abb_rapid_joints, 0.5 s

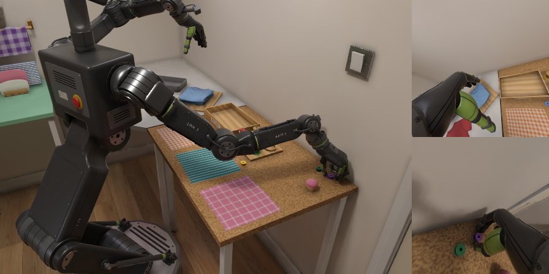R joints 34 35 25 55 -10 -69 38, 469 -699 16, 3 -1 -100, 27 -96 2, 27, tips 15 26 125, 24 67 126, 6 68 126, -10 40 66, -21 39 60. L joints 111 7 -79 89 73 -98 79, 480 -63 366, 0 0 -100, -100 0 0, 96, tips 15 12 123, 21 -106 124, 4 -106 125, -13 -107 122, -28 -104 102. Torso joints 397. Base. Camera -513 -910 731, 66 53 -52, 62 -78 -1
T_ROB_R: MoveAbsJ [33.7,35.5,25.4,54.8,-9.8,-68.8,37.7], vmax, fine, tool0;
T_ROB_R: g_MoveTo 26.8;
T_ROB_R: Set_thumb [14.8,25.9,124.8];
T_ROB_R: Set_index [23.8,67.5,125.7];
T_ROB_R: Set_middle [6.1,67.9,126.0];
T_ROB_R: Set_ring [-9.9,40.4,65.8];
T_ROB_R: Set_little [-21.3,38.8,59.8];
T_ROB_L: MoveAbsJ [110.7,6.7,-79.5,88.7,73.5,-97.8,79.4], vmax, fine, tool0;
T_ROB_L: g_MoveTo 96.0;
T_ROB_L: Set_thumb [15.1,12.0,123.1];
T_ROB_L: Set_index [21.1,-105.7,124.2];
T_ROB_L: Set_middle [4.0,-106.2,125.3];
T_ROB_L: Set_ring [-12.5,-106.9,121.6];
T_ROB_L: Set_little [-28.1,-104.4,102.2];
Set_torso [397.2];
Set_base [0.0,0.0,0.0];

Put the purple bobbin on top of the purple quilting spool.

T_ROB_R: g_MoveTo 12.6;
T_ROB_R: Set_thumb [14.9,29.5,124.4];
T_ROB_R: Set_index [23.8,57.2,125.2];
T_ROB_R: Set_middle [6.1,61.9,125.6];
T_ROB_R: Set_ring [-10.0,40.3,65.8];
T_ROB_R: Set_little [-20.7,38.7,59.2];
Set_base [0.0,-0.1,0.0];
